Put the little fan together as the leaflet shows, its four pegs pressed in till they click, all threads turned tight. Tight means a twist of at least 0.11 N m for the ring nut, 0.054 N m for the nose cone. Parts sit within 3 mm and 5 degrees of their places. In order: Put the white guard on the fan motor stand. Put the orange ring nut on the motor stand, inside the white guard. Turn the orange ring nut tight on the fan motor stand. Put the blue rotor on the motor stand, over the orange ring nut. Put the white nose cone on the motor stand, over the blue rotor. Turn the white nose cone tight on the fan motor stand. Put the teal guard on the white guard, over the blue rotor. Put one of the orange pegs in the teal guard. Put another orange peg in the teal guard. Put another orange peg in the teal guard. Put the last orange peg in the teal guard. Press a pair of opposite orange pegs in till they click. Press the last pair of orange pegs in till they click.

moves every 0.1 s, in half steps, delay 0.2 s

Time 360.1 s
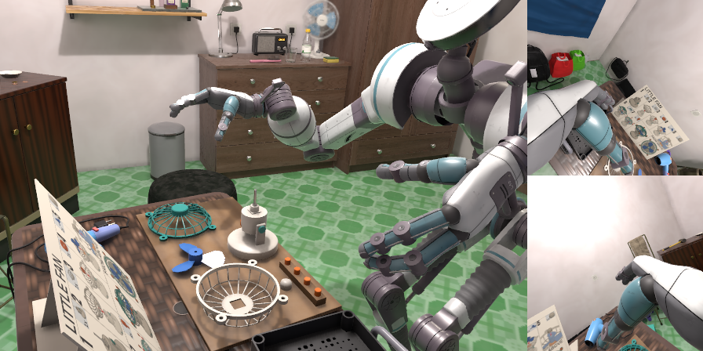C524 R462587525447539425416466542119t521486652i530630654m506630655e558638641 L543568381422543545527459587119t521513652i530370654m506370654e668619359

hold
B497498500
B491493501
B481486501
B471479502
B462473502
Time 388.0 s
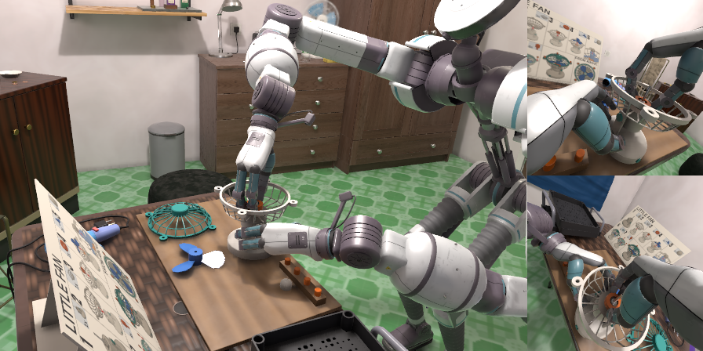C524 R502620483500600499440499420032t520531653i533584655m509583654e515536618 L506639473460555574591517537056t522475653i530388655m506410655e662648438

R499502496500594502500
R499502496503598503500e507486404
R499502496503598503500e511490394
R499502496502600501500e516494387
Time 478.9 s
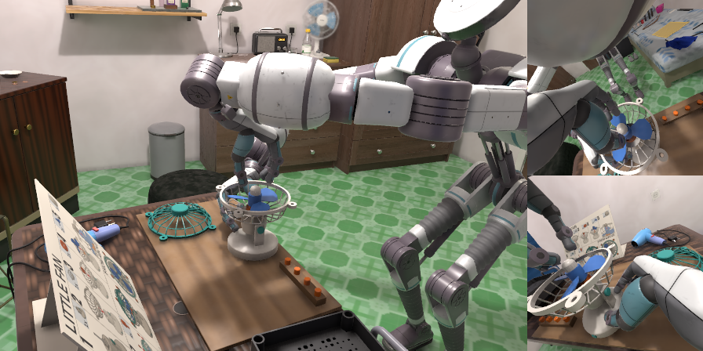C524 R497642493533555423408499460027t523525653i522591655m509554590e524596657 L501603483500600501415501447044t522474654i534410654m509410654e582550452

hold
Lt499502500i499498501
Lt499510501i497488502m499510496
Lt499523502i494476502m498530472
Lt500532500i493472500m499532454
Lt501529497i493474496m501521450
Li494485496m501507471
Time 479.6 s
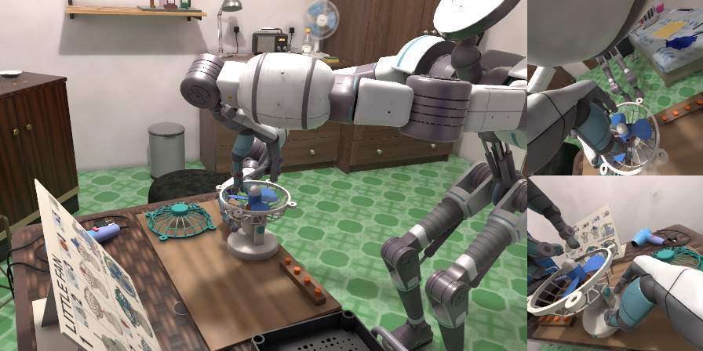C524 R497642493533555423408499460027t523525653i522591655m509554590e524596657 L501603483500600501415501447064t521496655i528385657m507439626e582551452

Lt500508498m501501486
Lm500500494
hold
R501508498t498500500i499500499m500500501 L499502496500496500500t500497501i499504501
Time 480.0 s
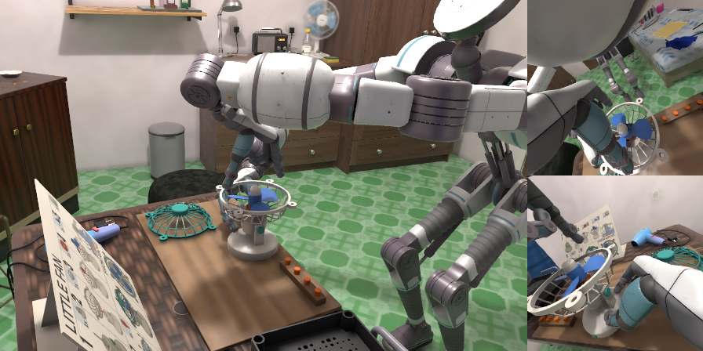C524 R497642493533555423408499460027t523525653i522591655m509554590e524596657 L501603483500600501415501447085t521514652i522371653m508445594e582551452

R500502500500500500500t499496500i499504499 L502504493502490500500t500493502i499508502
R499496502t499492500i499508500m500500502 L508506484502476501500t500490501i500510501
R496488509t499491500i500509500m500500502 L516506471504460501500t500489500i500510500
R493482514t499494500i500505500 L523506461507446502500t500490500i500509500e558508424
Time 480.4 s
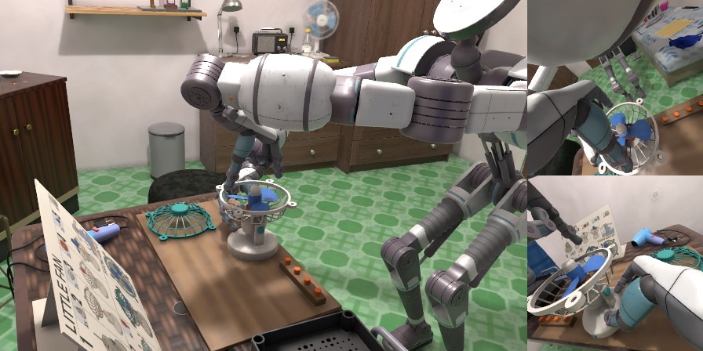C524 R497642493533555423408499460033t522522653i522595654m509554591e525596657 L501604482500600502419501441074t522507654i521379655m508445593e584551449

R492484518i500502500 L529510458509438502500t500491500i500509500e575512412
R479486524504504499500e498468515 L528510456511434502500t500490500i500510500e585514409
R456486531512510499500 L528512456513432501500t500489500i500511500e591522410
R426474535519516502500 L526508455512432499500t500490500i500511500e597514418
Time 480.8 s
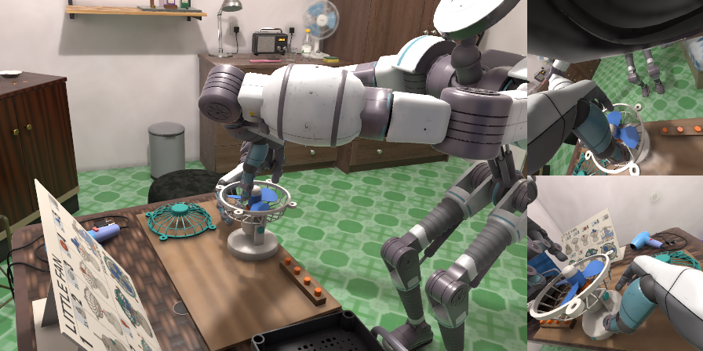C524 R495639497533555423408500461041t521516653i522600655m509554593e525591660 L506606474498600505450503414055t522494654i522392655m508445593e598554433

R408476535526522504500 L530510456512434499500t500490500i500511500e600518422
R393472533530528505500 L530508456512434499500t500491500i500511500e604516427
R388482532532532505500 L532514455514434497500t500491500i500505500e605518433
R393482526531534507500 L528508454514432497500t500492500i500505500e611508442
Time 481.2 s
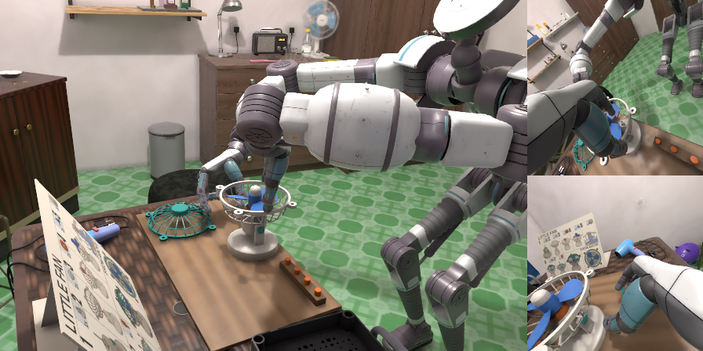C524 R476634504521568429403503475041t521516653i522600655m509554593e522582659 L512608466495599510494510401036t522482653i522405655m508446593e617557418

R410492520529534507500 L530510456514432497500t500499500i500504500e611504448
R432496515522528507500 L533512457514434497500t500493498i501512498m500500497e612502454
R455502509514520507500 L535518456513434495500t500499500i500501500m501500500e605504460
R472502505508512506500 L533518457515434494500t500497500i500502500m500500501e605500466
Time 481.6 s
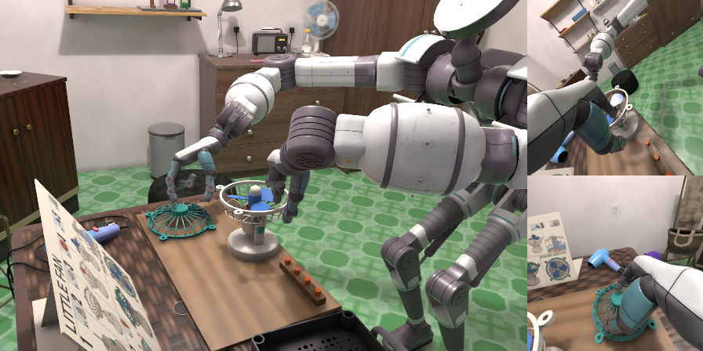C524 R455632509502581441400502499041t521516653i522600655m509554593e519576652 L519610456492598516545518413023t522473653i523415654m508446591e639557408

R492504500505506503500 L531524459515434492500t499501501i499496501e601496473
L532528461515434492500e592490480
R502500500 L530534464515436492500e579490485
L530542464516436490500i500499500e569484489
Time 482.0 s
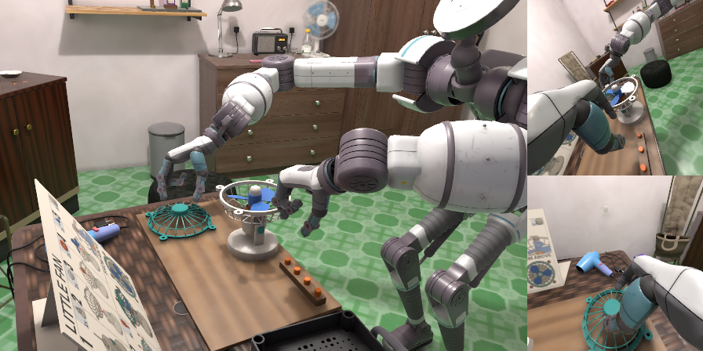C524 R453632510498582443400500502041t521516653i522600655m509554593e518576649 L524614449490597521577521440025t521474653i522412655m508446593e658556402

L526542463516436488500t500499500e558474494
L527542467514438488500e547464497
L524538471512444491500e533464500
L524540473512448489500
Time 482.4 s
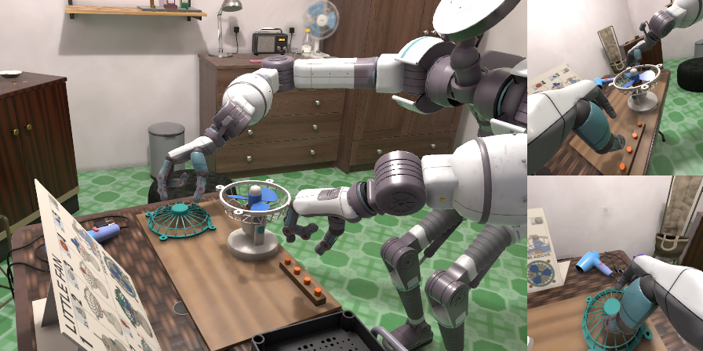C524 R453632510498582443400499502041t521516653i522600655m509554593e518576649 L530624442487595527598517487025t521473654i522411655m508446593e670551401

L518538473514450488500e520490499
Re500506500 L520544472513450486500e524526496
Re500506500 L518540473513450486500e523542494
L518536473512454489500e516530496
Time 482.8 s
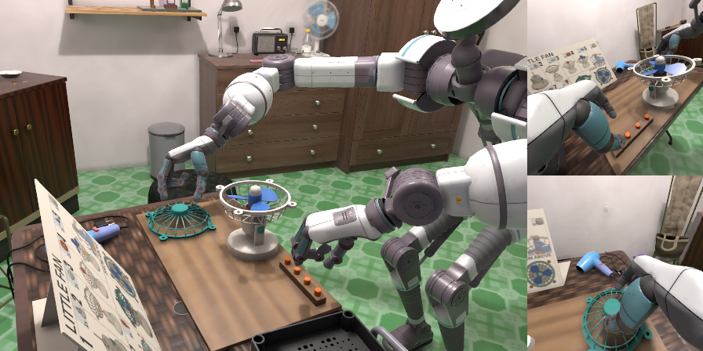C524 R453633510498582443400500502041t521516653i522600655m509554593e518576649 L534631437485594531598509518024t521473654i522411655m508446593e675550401

Re500500502 L514530480510462489500
L509520487506474492500e502512500
L502506493503486497500e500508500
hold
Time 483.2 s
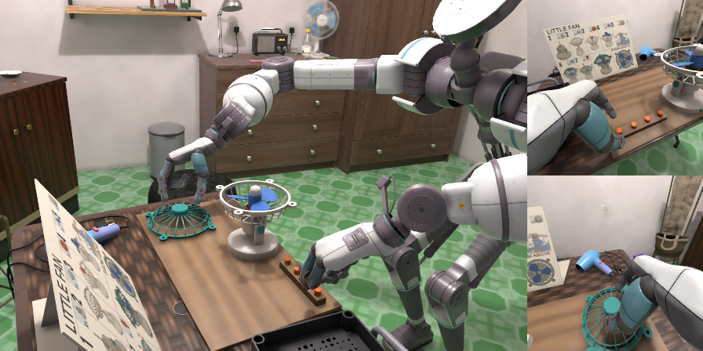C524 R453632510498582443400499502041t521516653i522600655m509554593e518576649 L536636433483593533589500545024t521473654i522411655m508446593e677553400

L500500498500498500500
L500500502
hold
hold
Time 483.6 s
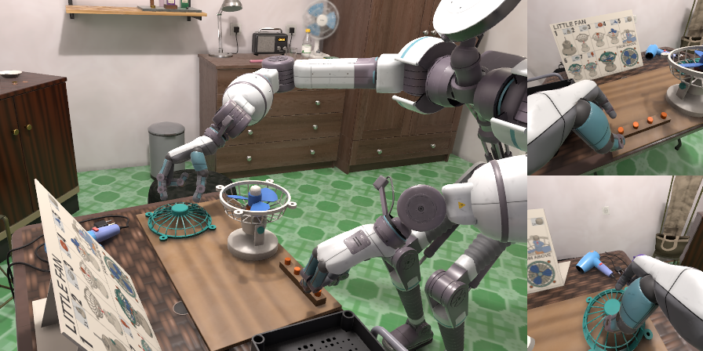C524 R453632510498582443400499502041t521516653i522600655m509554593e518577649 L537637432483593533588499547024t521473654i522411655m508446593e678555400

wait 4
L500500502
hold
hold
hold
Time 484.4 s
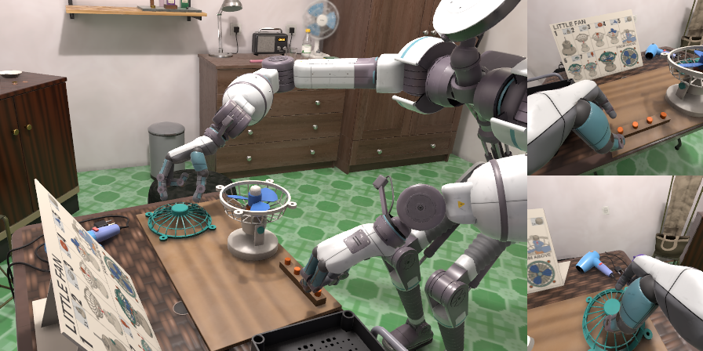C524 R453633510498582443400500502041t521516653i522600655m509554593e518577649 L537637433483593533588499547024t521473654i522411655m508446593e678555400

R500508498t500504500i500497500 L500506502t500495500i500504500
R501516494t500506500i500495500 L499514502t500494500i500505500
R500526492500500498500i500495500e500506490 L497524505t500494500i500505500
R500530490t500501500i500498500e499506488 L497530505t500499500i500502500
R498524492t501508499i501491499m500500498 L497524505t501494499i501506499m500500499
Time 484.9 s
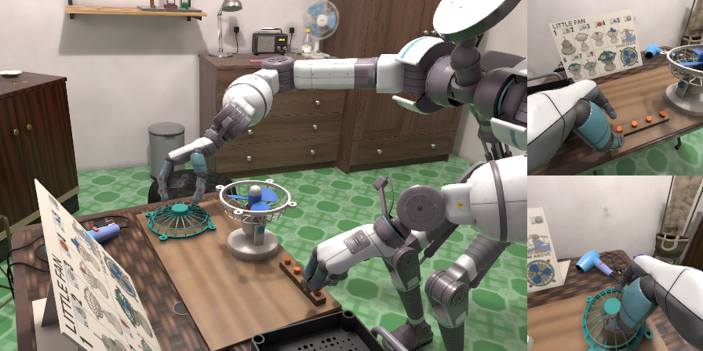C524 R453635509499582443400500502034t521520653i522596655m509554593e517578648 L537640433483593533588499547017t521468654i522415655m508446593e677555400

R501520496t500501500i500498500m499500500 L501520504t500499500i500502500m500500501
Rt500506499i500493499m500500499 L499506502t500496499i500504499m501500500
Rt500498501i499503501m500500501 Lt501489497i502511497m500500497
R500500500 Lt500499500i500501500m500499500
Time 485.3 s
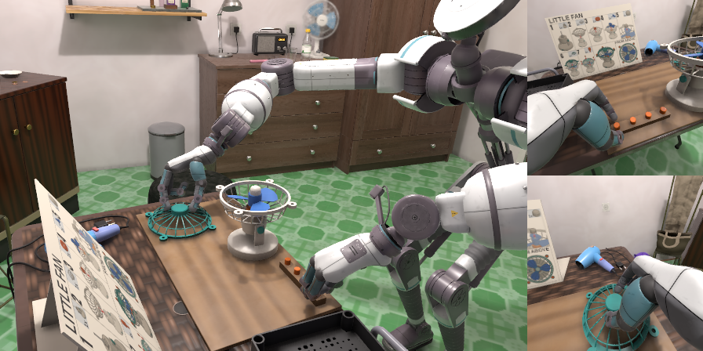C524 R453639508499582443400500502028t521524653i522591654m508554592e517579647 L536644434483593533588499547012t522464653i523418654m509446593e675557400

Lt501494499i501505499m500500498
Ri500501500 Lt499507502i499494502m500500502
Rt500503500i501496500 Lt499503501i499497501
Rt500506500i501493500 Lt499500501i499500501
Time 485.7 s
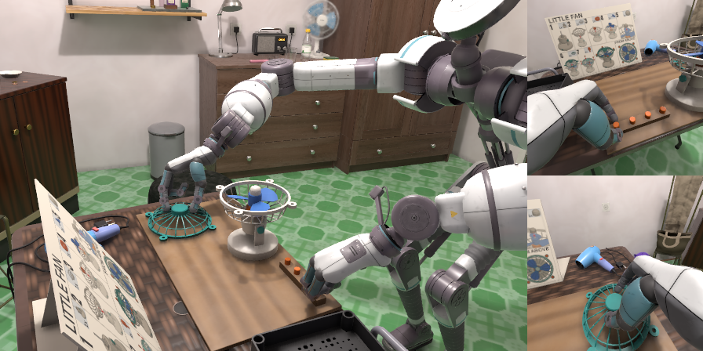C524 R453639508499582443400500502031t521523654i521593655m509554593e517579647 L536644434483593533588499547004t522459652i524424654m509446591e675557400

R500502500t500506500 Lt500495500i500503500
Rt500505500i501493500 Lt500495500i500504500
Rt500500499i501493500 L500502500t500496500i500504500
Rt500503499i500495499 Li501504500
